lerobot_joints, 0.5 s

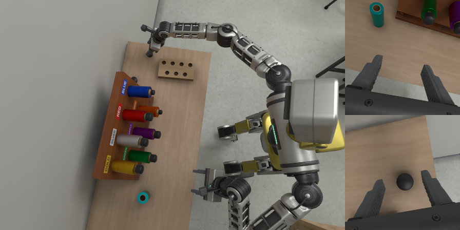R joints 66 61 -70 47 83 -54 -2, 567 -585 75, 46 -10 -88, -22 -97 0, 60. L joints 64 37 -39 131 60 -111 54, 429 137 285, 57 -16 -81, -23 -97 3, 64. Torso joints 409. Base. Camera 511 85 1228, -2 -23 -97, -99 12 0
{"right_j1.pos": 66.2, "right_j2.pos": 60.6, "right_j3.pos": -69.7, "right_j4.pos": 47.4, "right_j5.pos": 83.3, "right_j6.pos": -53.9, "right_j7.pos": -2.3, "right_grip.pos": 55, "left_j1.pos": 64.1, "left_j2.pos": 36.7, "left_j3.pos": -38.8, "left_j4.pos": 130.5, "left_j5.pos": 59.5, "left_j6.pos": -111.3, "left_j7.pos": 54.4, "left_grip.pos": 58, "t1.pos": 408.6, "forward.pos": 0.0, "left.pos": 0.0, "turn_left.pos": 0.0}

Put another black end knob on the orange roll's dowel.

{"right_j1.pos": 61.5, "right_j2.pos": 56.1, "right_j3.pos": -68.3, "right_j4.pos": 40.2, "right_j5.pos": 85.1, "right_j6.pos": -48.8, "right_j7.pos": -6.6, "right_grip.pos": 55, "left_j1.pos": 64.1, "left_j2.pos": 36.7, "left_j3.pos": -38.8, "left_j4.pos": 130.5, "left_j5.pos": 59.5, "left_j6.pos": -111.3, "left_j7.pos": 54.4, "left_grip.pos": 58, "t1.pos": 408.6, "forward.pos": 0.0, "left.pos": 0.0, "turn_left.pos": 0.0}
